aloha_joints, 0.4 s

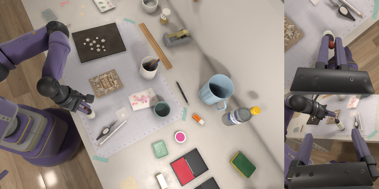R joints 50 47 7 126 -69 79 14, 328 -116 1075, 32 91 -26, 84 -40 -37, 68. L joints 95 60 -75 135 -113 90 71, 375 150 910, 51 -2 -86, -3 -100 0, 10. Torso joints 249. Camera 560 30 1627, 0 32 -95, 95 29 10
[1.650, 1.045, -1.308, 2.357, -1.970, 1.569, 1.246, 0.15, 0.877, 0.826, 0.130, 2.196, -1.209, 1.379, 0.238, 1.00, 0.249]

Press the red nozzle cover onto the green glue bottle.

[1.624, 1.059, -1.320, 2.361, -2.000, 1.549, 1.242, 0.10, 0.877, 0.826, 0.129, 2.196, -1.209, 1.379, 0.238, 1.00, 0.249]
